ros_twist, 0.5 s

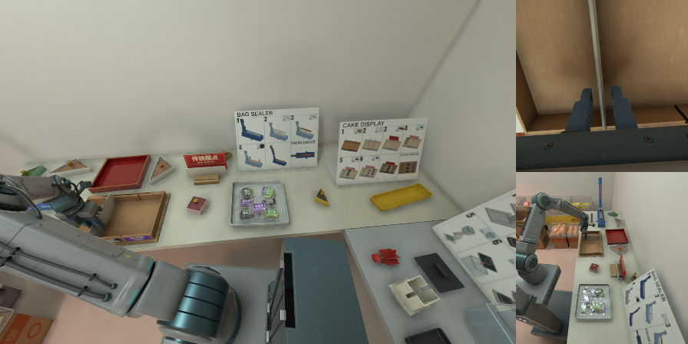R 577 -249 50, 0 0 -100, -99 -17 0, 22. Base. Head -86 46. Camera -70 70 723, 5 -70 -72, -100 -7 0

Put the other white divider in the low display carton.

twist: {linear: {x: -0.021, y: -0.018, z: 0.175}, angular: {x: 0.00, y: 0.00, z: 0.08}}
gripper: {position: 0.022}
cmd_vel: {linear: {x: 0.000, y: 0.000}, angular: {z: 0.000}}
head: {pan: 0.00, tilt: 0.00}
